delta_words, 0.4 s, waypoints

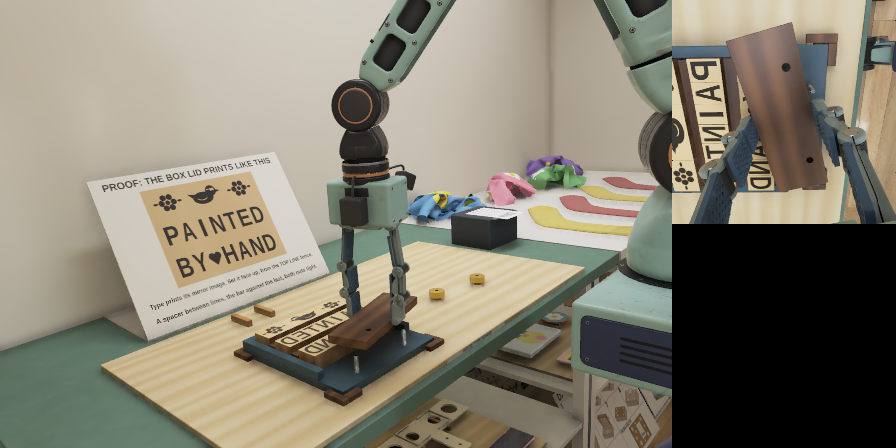R 32 295 752, 0 100 1, 86 0 -51, 57. Base. Camera 379, -2 22 97, 100 8 0

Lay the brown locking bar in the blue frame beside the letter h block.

R left 5 down 2 near 30 tipnear 1 cw 14 close 8 B500500500
